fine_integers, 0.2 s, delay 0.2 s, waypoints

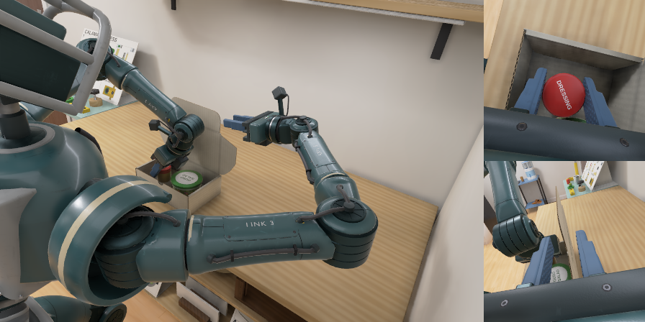R 495 -74 247, 2 98 -18, 100 -3 -1, 30. L 407 116 55, -1 55 -83, 100 2 0, 44. Base. Camera -145 -535 597, 72 47 -51, 59 -81 8
49473,-7407,24732,-13621,-13193,-11328,2971,40703,11595,5544,-18705,-19008,-5582,4406,0,0,0

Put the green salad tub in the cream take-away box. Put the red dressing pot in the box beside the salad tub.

49486,-7416,24692,-13573,-13295,-11328,2971,40657,11631,3140,-18829,-18915,-5621,5506,9,-27,1
